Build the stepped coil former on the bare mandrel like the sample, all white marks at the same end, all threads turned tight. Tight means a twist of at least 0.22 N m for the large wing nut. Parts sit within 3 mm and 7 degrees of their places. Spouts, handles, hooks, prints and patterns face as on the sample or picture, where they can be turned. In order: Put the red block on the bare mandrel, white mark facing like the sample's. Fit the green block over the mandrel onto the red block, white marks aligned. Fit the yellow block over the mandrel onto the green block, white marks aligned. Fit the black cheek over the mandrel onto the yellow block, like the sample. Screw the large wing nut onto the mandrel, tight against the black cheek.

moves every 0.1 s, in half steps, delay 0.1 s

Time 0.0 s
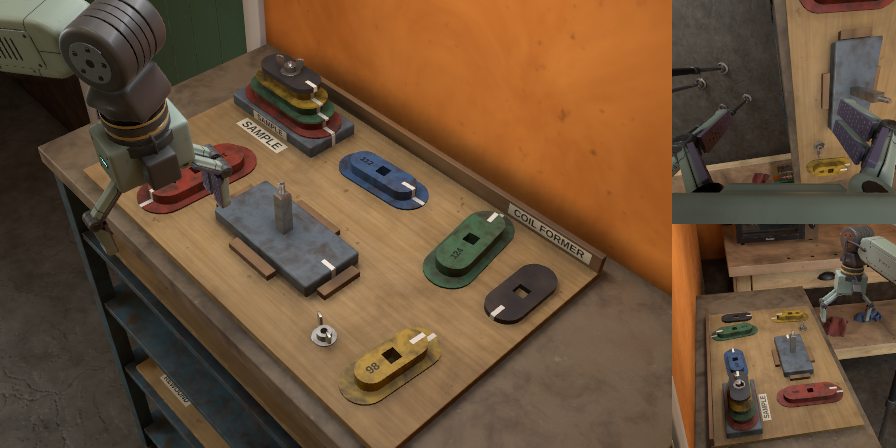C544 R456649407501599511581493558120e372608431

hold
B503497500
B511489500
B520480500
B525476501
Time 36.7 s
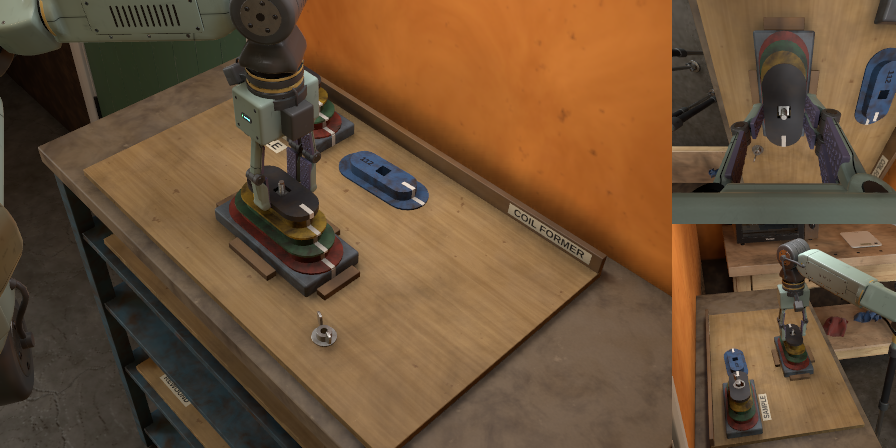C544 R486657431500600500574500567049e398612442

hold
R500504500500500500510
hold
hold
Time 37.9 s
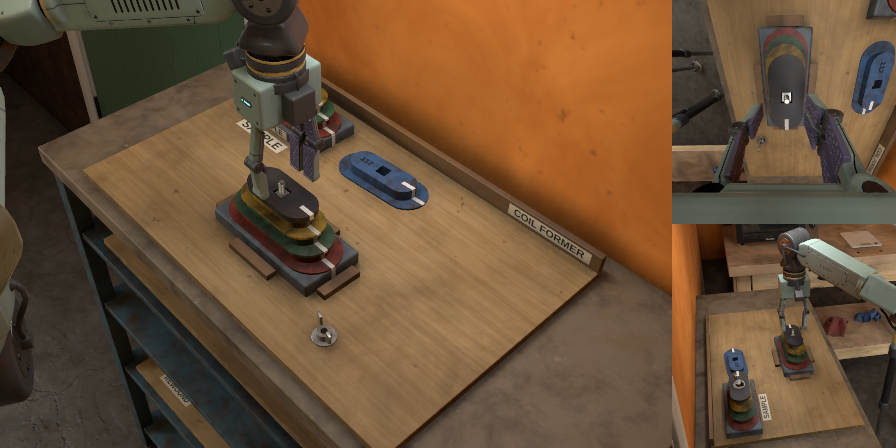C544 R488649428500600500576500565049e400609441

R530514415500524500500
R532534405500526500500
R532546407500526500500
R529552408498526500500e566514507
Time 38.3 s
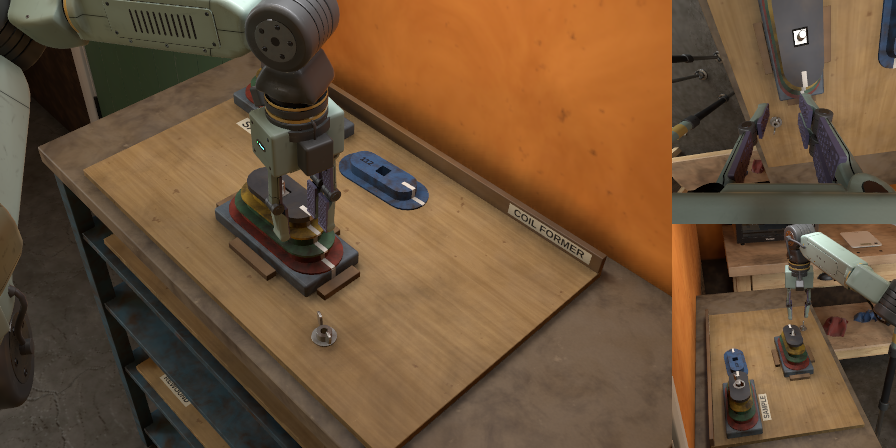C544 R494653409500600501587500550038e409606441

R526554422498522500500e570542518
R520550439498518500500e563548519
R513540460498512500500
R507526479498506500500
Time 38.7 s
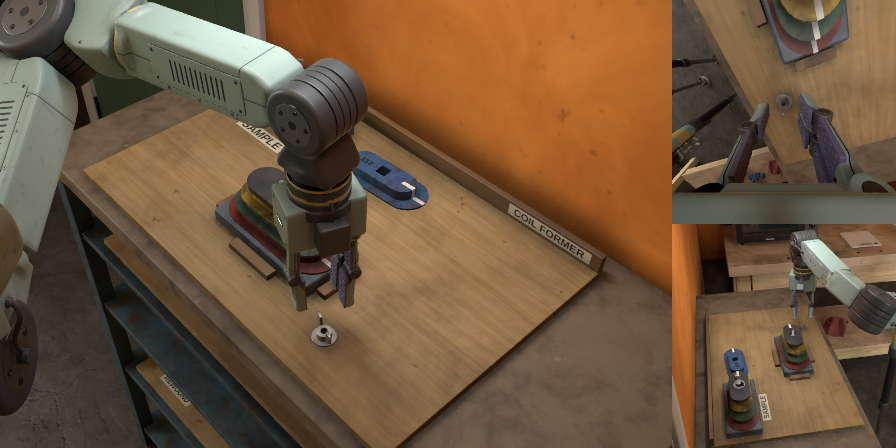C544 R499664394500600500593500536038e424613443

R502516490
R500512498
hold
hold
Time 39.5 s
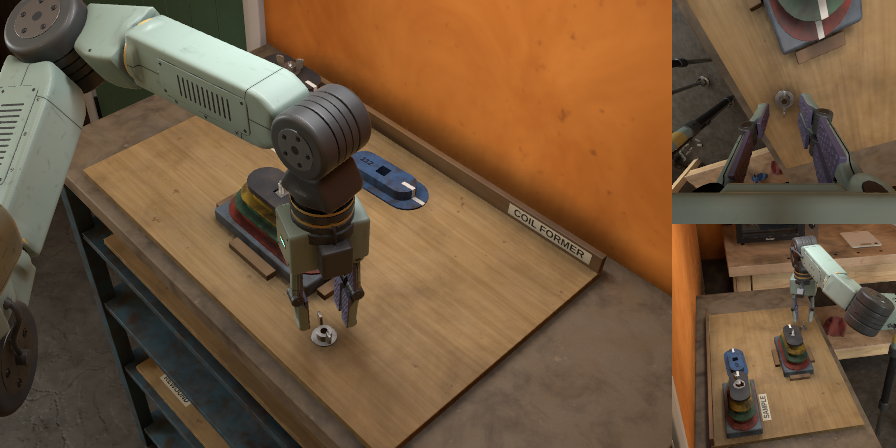C544 R500668392500600500594500534038e426615444

R501538502502500499500
R500534500
R500522500500500500462
hold
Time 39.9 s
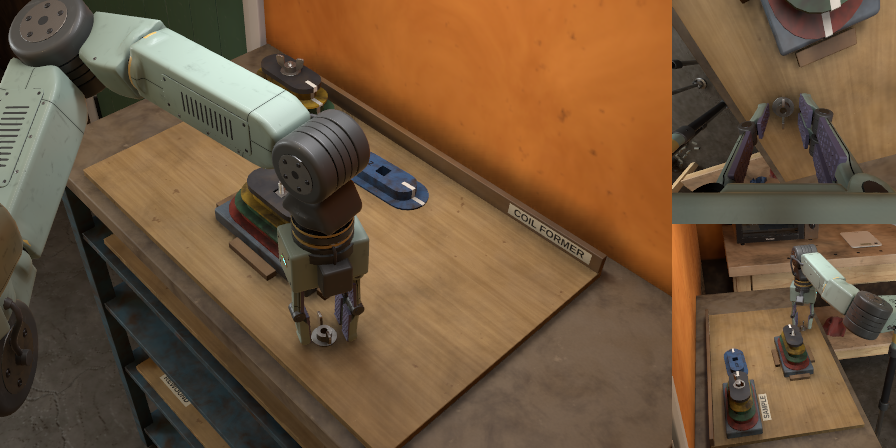C544 R500675392500600500594500534038e427617445

R500502500
hold
hold
hold
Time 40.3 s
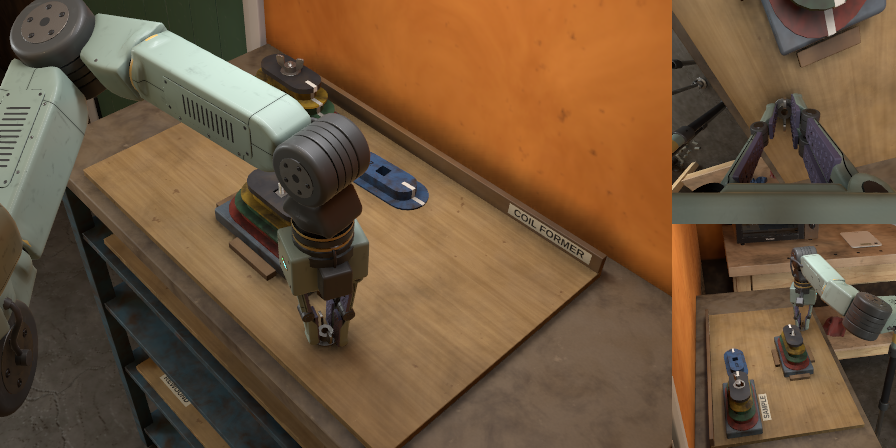C544 R500676392500600500594500534017e427617445

hold
hold
hold
R500490502500502500500
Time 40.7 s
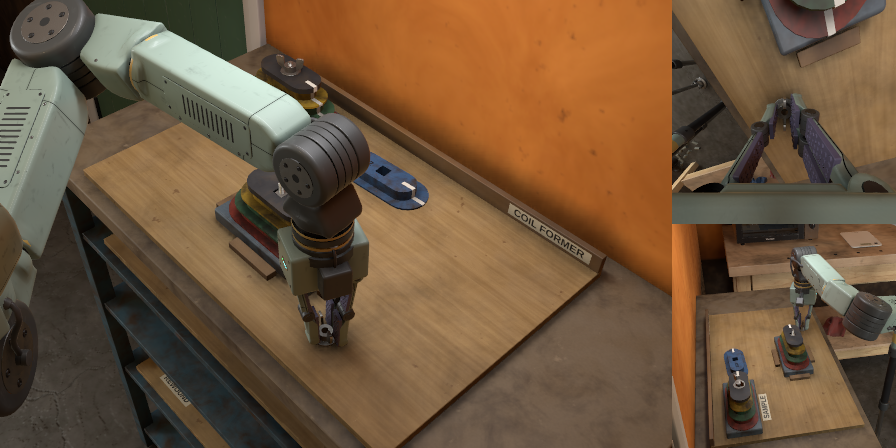C544 R500676392500600500594500534016e427617445

R499478506500508500500
R494460515500522500500e489506504
R490446526500540500500
R486438544500560500500
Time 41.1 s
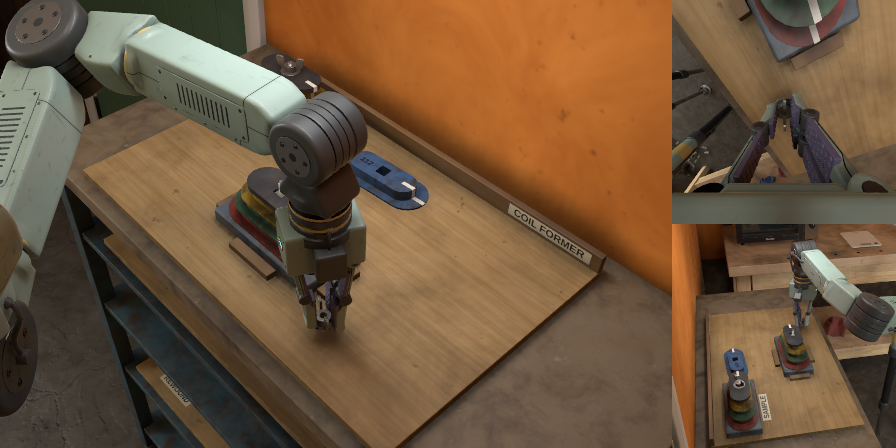C544 R499669394500600500597500523016e425617445

R481434555500578500500
R479438563502588500500e465502502
R479446565502592500500e454478494
R476450566502596500500e453474491
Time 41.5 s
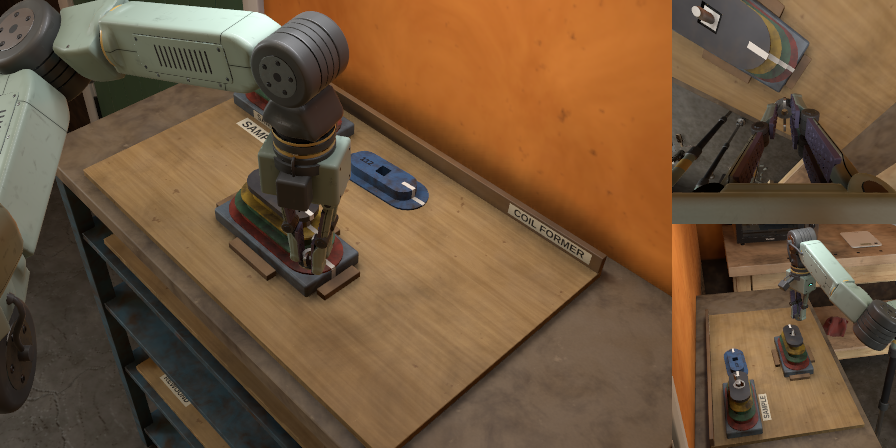C544 R495656407501600500593499464016e418620447

R476458566502596500500e458486494
R478464569502600500500e462492495
R478472567500598500500e463488491
R480484561502588500500e465486490
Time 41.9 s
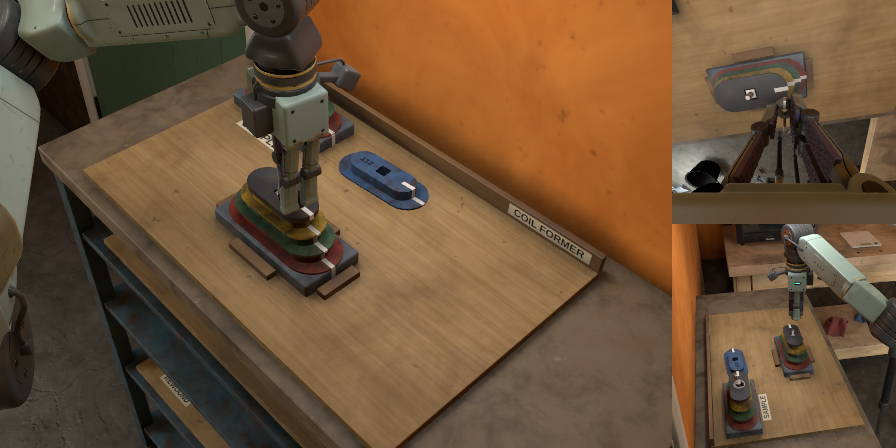C544 R490647421501600500546499411016e409617445

R482496549502574500500e473494494
R488504532502550500500e484506500
R494510519500530500500e488500499
R498512510500516500500e487490495
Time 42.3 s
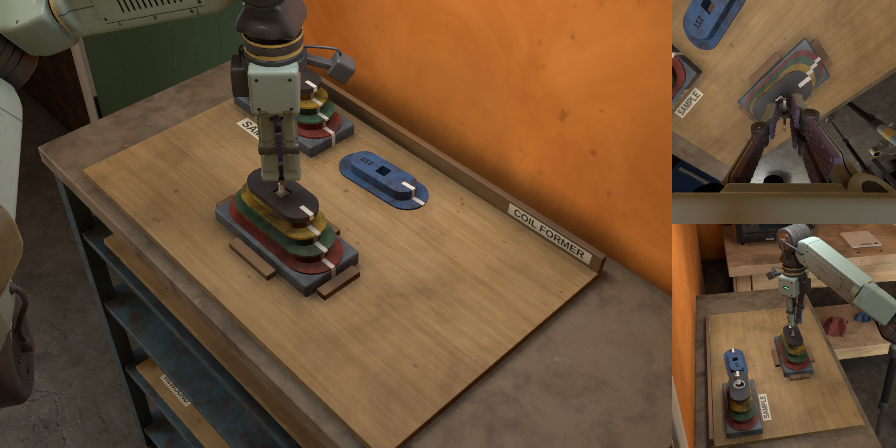C544 R486647431500600499498499400016e402616444

R500510502e490484491
R500508500
hold
hold
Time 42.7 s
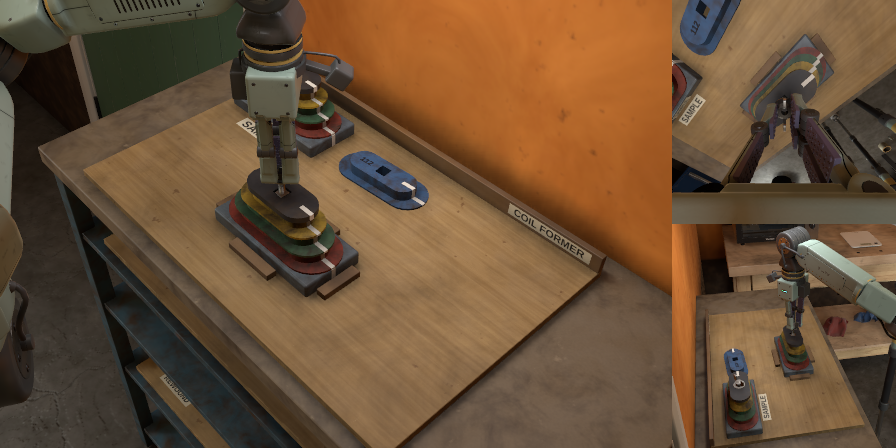C544 R486648432500600500496500400016e401614443

hold
R498508500
R498514501
R498516501
R500514500
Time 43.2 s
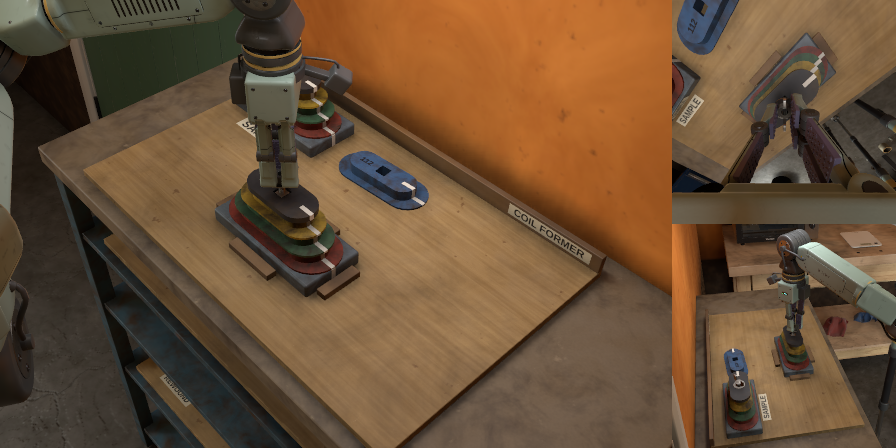C544 R486650432500600500496500400016e400615443

R500508500
hold
hold
R500504500
R500510500
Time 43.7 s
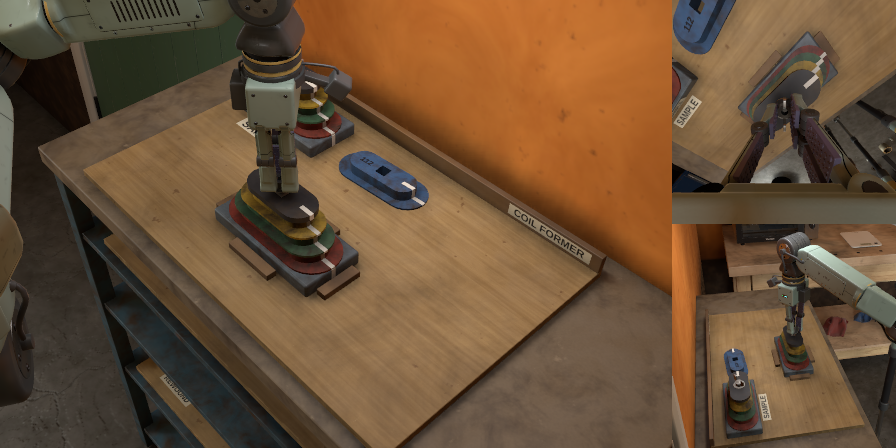C544 R486652432500600500496500400016e400616444

R500510500
R500508500502504500500
R500504500500522500500
R500504500500548500500
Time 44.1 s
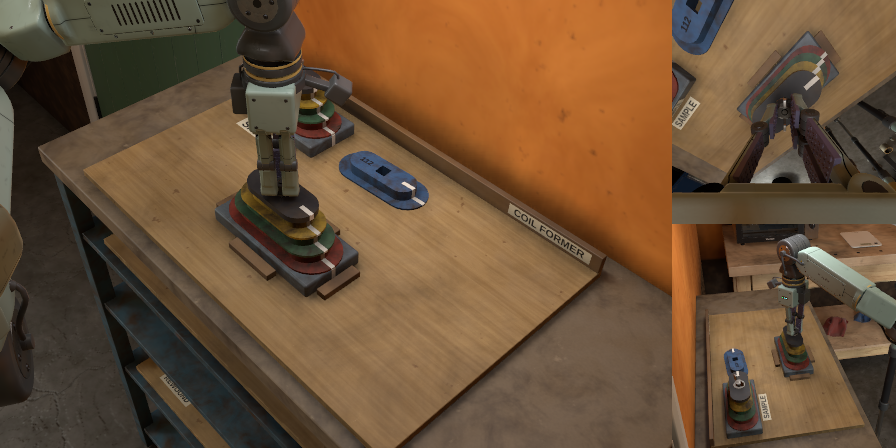C544 R486653432500600500495500400016e400616444

R500504500500578500500e505508503
R500504500500594500500e501506502
R500504500500586500500e499496498
R500504500500562500532e499494498
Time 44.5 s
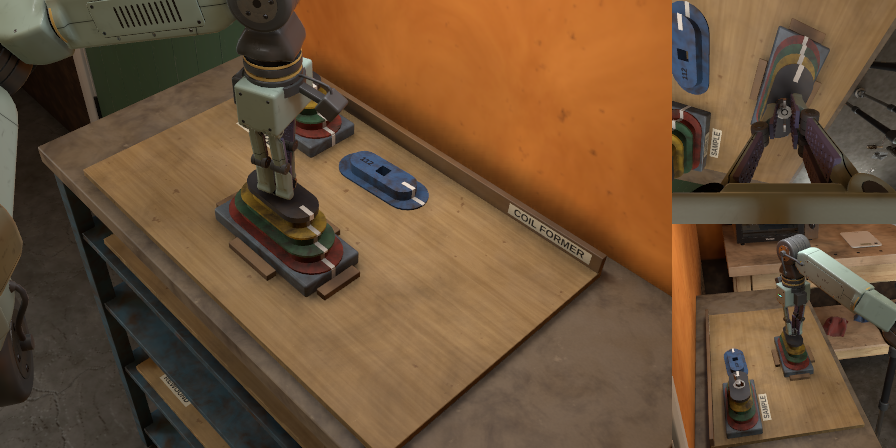C544 R486653432500600500446500416016e401619445

R500504500500534500500
R500504500500514500500
hold
R498504500
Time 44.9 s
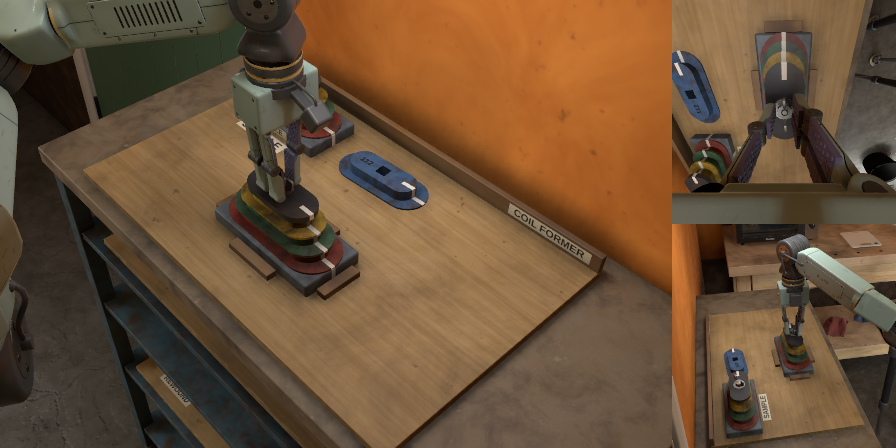C544 R486653432500600500424500435024e401618445

hold
hold
hold
R500498498
R501488488
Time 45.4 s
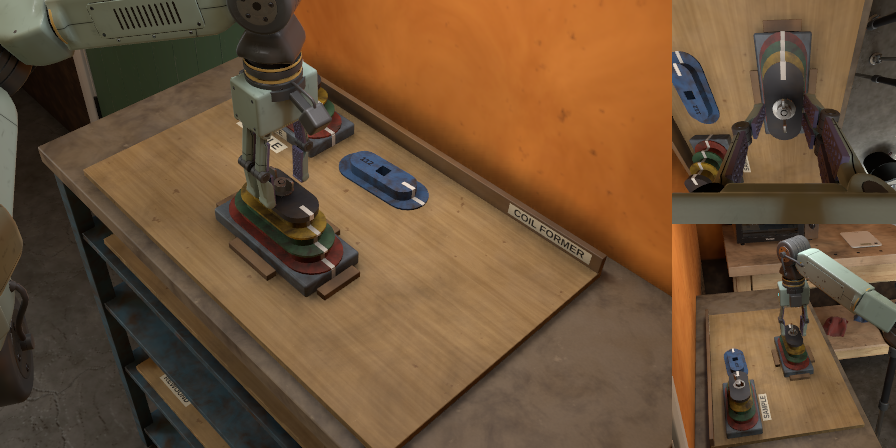C544 R486654432500600500424500435048e400618445

R500480475
R498486463502492500500
R498494454500486500500
R487498458500484500500
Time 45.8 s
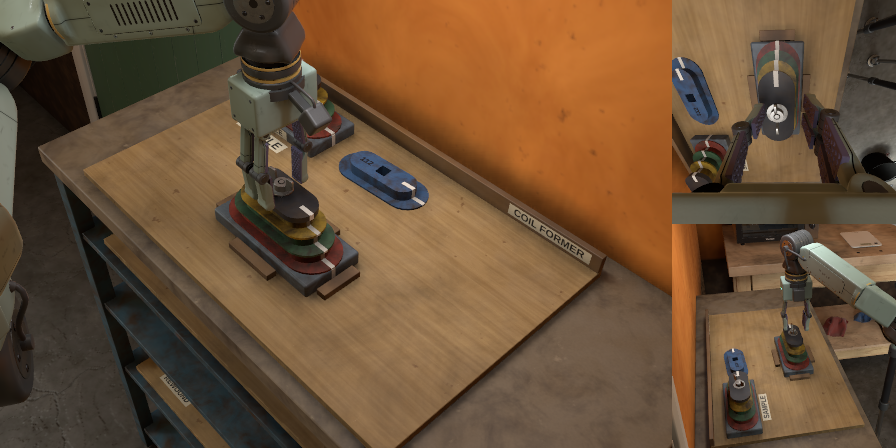C544 R486651427500600500426500433048e401615444

R474500469500484500500
R460500485498484501500
R456500502498484501500
R464502522500482500500
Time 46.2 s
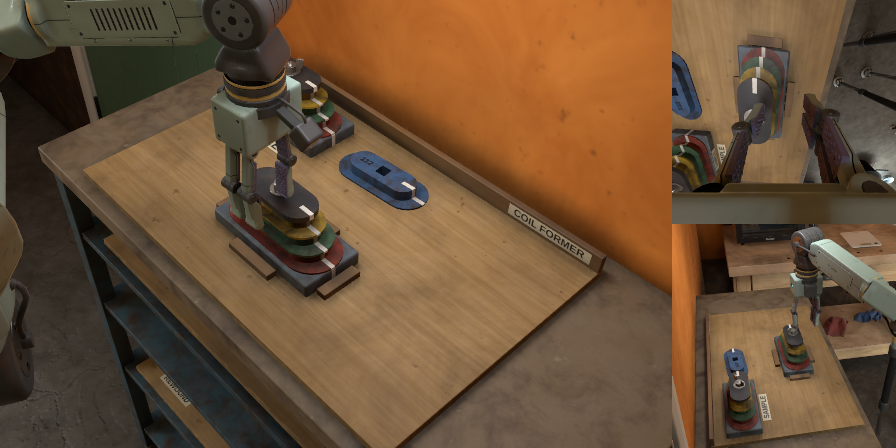C544 R481651420500600500434500425048e397613442

R475502535500482500500
R493500539500484502500
R511500540500484502500
R532502530500484500500
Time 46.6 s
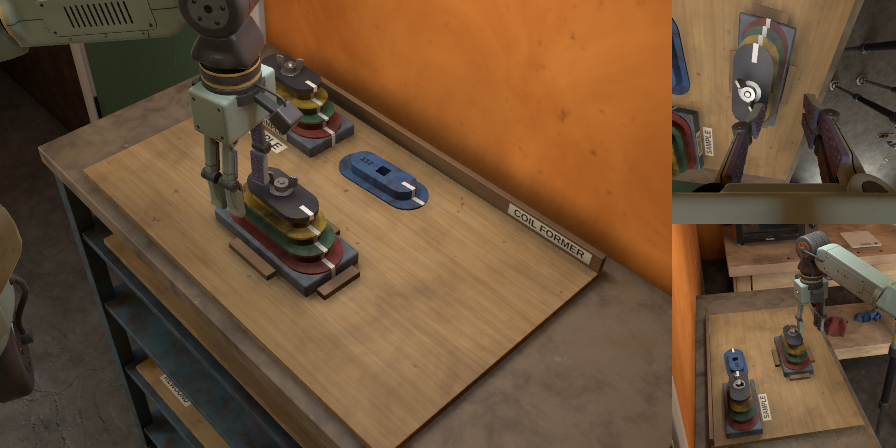C544 R476651426500600500444500417048e390614441

R543502518500484500500
R548500499502484500500
R547500482502484499500
R539500466500484498500
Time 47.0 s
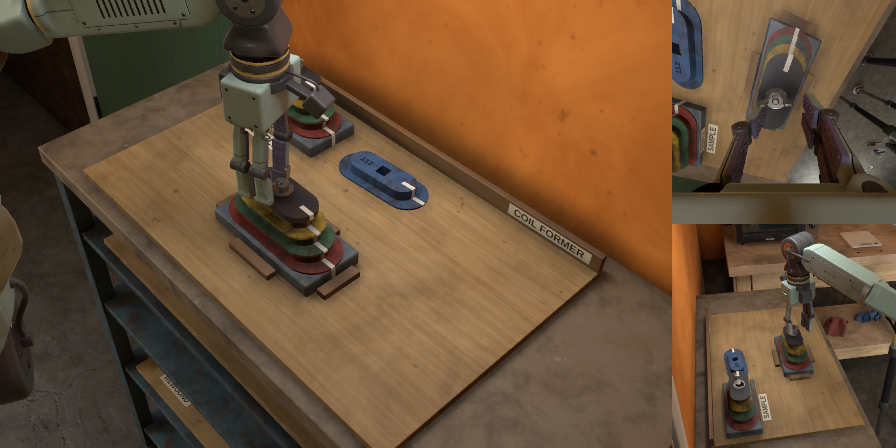C544 R484651430499600500455499411047e397611441

R522500458500484498500
R502500455500484498500e508498500
R484500461500484500500e496516507
R469500474498484500500e479516503
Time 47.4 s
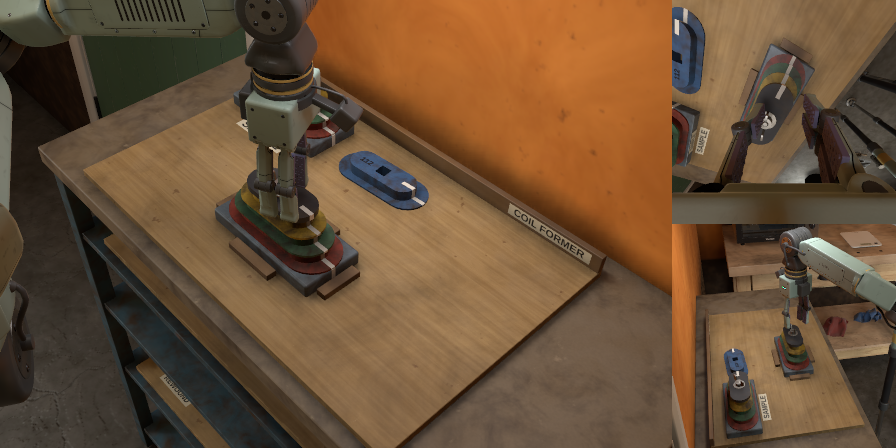C544 R489651422500600501466501406048e402608441

R459500491498484500500
R457500507498484500500
R464500522500484502500
R481500537500484502500
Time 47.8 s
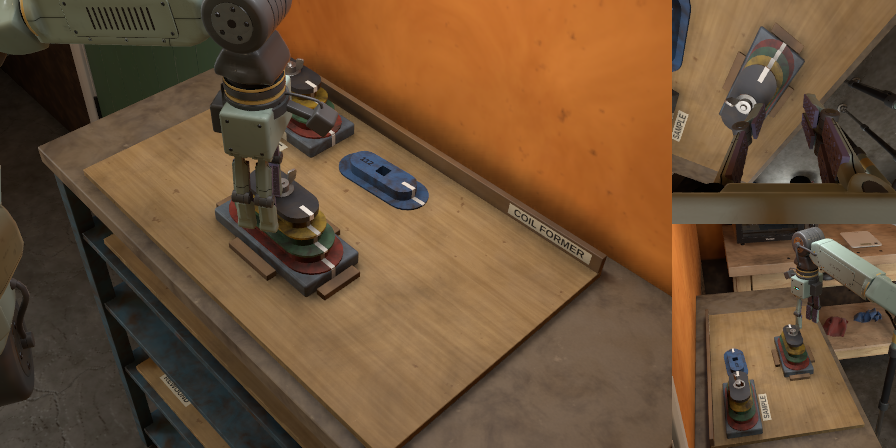C544 R481651419501600500478500402048e396611441

R500500543500482500500
R520502539500482500500
R536502533502484500500
R546500515502484500500
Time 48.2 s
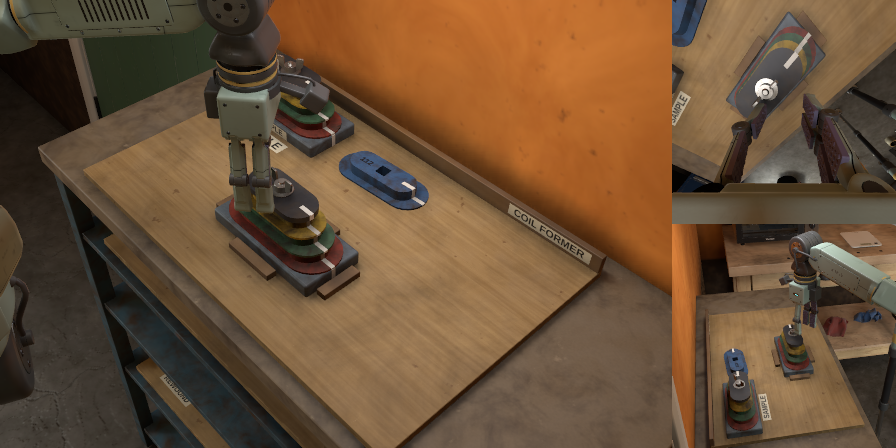C544 R481651427500600499491499400047e393611440

R550500497500484500500
R546500480500484498500e547500509
R534500467500484498500e542514514
R515500460500484500500e523506505
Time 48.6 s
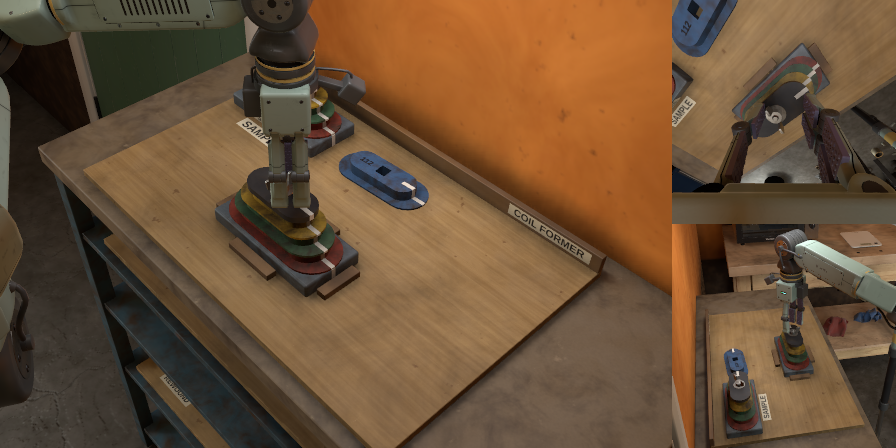C544 R491651428500600500503500400048e403608441

R497500458500484500500e503492497
R478500464500484500500
R464500477500484500500
R458502496500484500500
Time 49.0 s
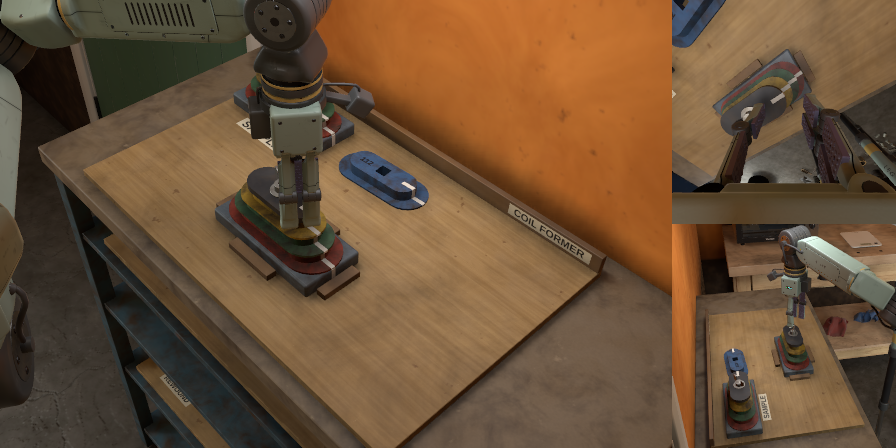C544 R491651419500600500516500401048e405608441

R460500511498484500500
R471500528498484500500
R487500540500484500500
R506502545500484502500
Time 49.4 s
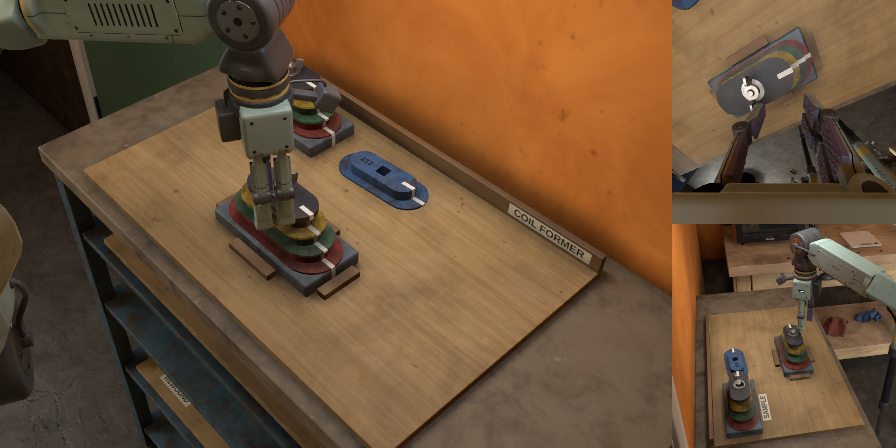C544 R483652421501600500527500404047e396608439

R523502542500484502500
R538500531502484500500e538510513
R548500515502484499500e551520518
R550500497500484500500e553508512
